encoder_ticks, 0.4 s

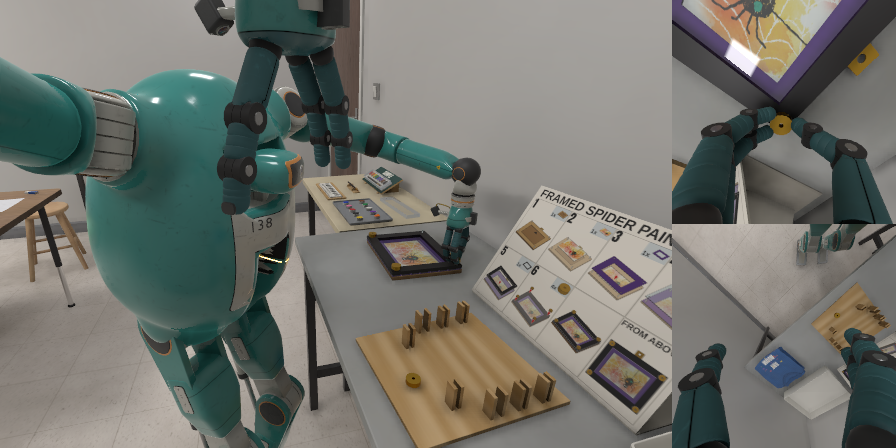R joints 95 80 -47 107 115 -115 -33, 370 -286 1195, 0 0 -100, 0 100 0, 126, tips 0 -75 146, 12 74 147, -12 74 147. L joints 38 69 -38 90 -106 82 96, 440 423 806, 1 -2 -100, 30 95 -1, 17, tips 0 16 145, 12 -17 146, -12 -19 146. Torso joints 485. Base. Camera 529 -545 1264, -39 84 -37, 91 42 -1
3129,2962,1508,3263,3357,736,1667,126,0,-75,146,12,74,147,-12,74,147,2479,2830,1620,3071,842,2976,3137,17,0,16,145,12,-17,146,-12,-19,146,485,0,0,2048

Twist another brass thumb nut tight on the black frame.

3129,2963,1508,3263,3357,736,1668,126,0,-75,146,12,74,147,-12,74,147,2504,2849,1572,3077,862,2948,2579,2,0,7,141,12,-11,144,-12,-13,144,485,0,0,2048
